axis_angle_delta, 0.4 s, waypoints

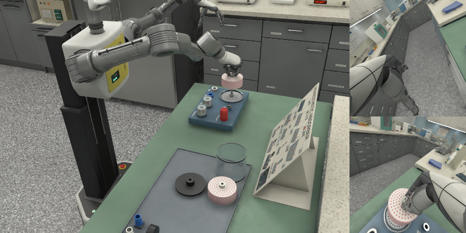R 637 180 171, -5 29 -95, 99 15 -1, 6, tips 16 34 134, 17 65 135, 7 49 68, -11 46 60. L 443 540 274, -1 -1 -100, -93 -36 1, 104, tips 9 10 133, 25 -112 135, 7 -113 135, -11 -113 131. Base. Camera 888 -1304 954, -29 77 -56, 95 31 -7

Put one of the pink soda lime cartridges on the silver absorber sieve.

right position: -0.1 0.0 -5.5; rotation: 0.23 -0.95 -0.19 0.4; gripper: 0.0; thumb: 0.5 2.0 -0.7; index: 0.4 -2.0 -0.7; middle: 0.0 0.0 0.0; ring: 0.0 0.0 0.0
left position: 0.0 -0.1 0.0
base: 0.0 0.0 0.0
